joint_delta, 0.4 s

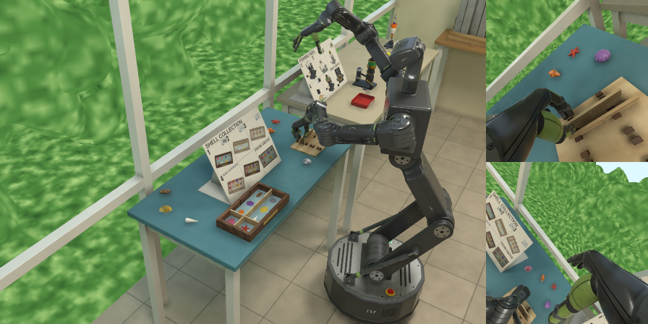R joints 130 42 -84 87 -88 98 -135, 484 -214 510, 0 0 -100, 100 0 0, 96, tips 15 -12 123, 21 106 124, 4 106 125, -13 107 122, -28 104 102. L joints 71 -13 -91 65 44 -70 64, 476 -198 39, -10 4 -99, -93 35 11, 13, tips 15 -33 125, 24 -61 125, 6 -61 126, -10 -40 66, -21 -39 59. Torso joints 441. Base. Camera 256 1972 1398, 20 -79 -57, -97 -24 0

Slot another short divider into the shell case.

L496498498496497504500498t500497500i500502500m500503500r500500500l500500500 B500500500
